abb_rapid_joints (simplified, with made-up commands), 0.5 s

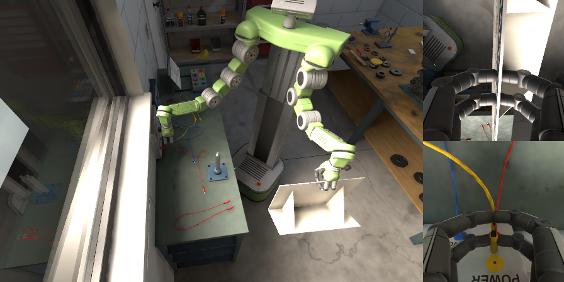R joints 17 30 16 57 135 126 70, 603 -362 111, 4 -3 -100, 67 74 0, 0, tips 18 -5 129, 18 4 129, -18 10 128, -18 -10 129. L joints 46 -18 90 45 110 159 -70, 366 493 240, 0 1 -100, 70 72 1, 0, tips 18 13 129, 18 -2 128, -18 -2 129, -18 13 129. Torso joints 756. Base. Camera 1126 437 1250, -48 -41 -78, -64 77 -1
T_ROB_R: MoveAbsJ [17.3,30.2,16.0,57.4,134.6,126.2,70.1], v10, fine, tool0;
T_ROB_R: g_MoveTo 0.0;
T_ROB_R: Set_thumb [18.2,-5.5,128.6];
T_ROB_R: Set_index [18.4,3.9,128.6];
T_ROB_R: Set_middle [-18.4,10.4,128.2];
T_ROB_R: Set_ring [-18.4,-10.4,128.6];
T_ROB_L: MoveAbsJ [46.1,-17.9,90.0,45.2,110.0,159.4,-70.4], v10, fine, tool0;
T_ROB_L: g_MoveTo 0.0;
T_ROB_L: Set_thumb [18.4,12.6,129.3];
T_ROB_L: Set_index [18.4,-1.6,128.5];
T_ROB_L: Set_middle [-18.4,-1.7,128.6];
T_ROB_L: Set_ring [-18.4,12.9,129.4];
Set_torso [755.9];
Set_base [0.0,0.0,0.0];

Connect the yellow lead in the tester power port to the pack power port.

T_ROB_R: MoveAbsJ [18.0,34.4,13.5,53.8,136.8,122.8,71.5], v40, fine, tool0;
T_ROB_R: g_MoveTo 0.6;
T_ROB_R: Set_thumb [18.3,13.4,113.4];
T_ROB_R: Set_index [18.4,-24.5,103.3];
T_ROB_R: Set_middle [-18.4,-17.8,105.9];
T_ROB_R: Set_ring [-18.4,19.4,105.4];
T_ROB_L: MoveAbsJ [46.1,-18.1,90.2,45.5,110.0,159.4,-70.4], v10, fine, tool0;
T_ROB_L: Set_thumb [18.4,2.6,122.5];
T_ROB_L: Set_index [18.4,15.3,113.5];
T_ROB_L: Set_middle [-18.4,14.8,114.1];
T_ROB_L: Set_ring [-18.4,-4.7,117.9];
Set_base [-0.1,0.1,0.0];
